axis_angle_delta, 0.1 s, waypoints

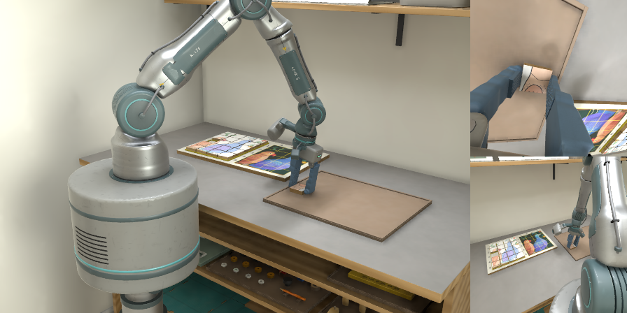R 440 -257 30, 3 20 -98, 13 97 20, 46. Base. Camera -933 -968 652, 78 53 -33, 56 -83 0

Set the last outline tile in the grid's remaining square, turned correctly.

position: 0.0 0.2 1.3; rotation: 0.88 -0.47 0.01 0.3; gripper: 4.0
base: 0.1 0.0 0.0
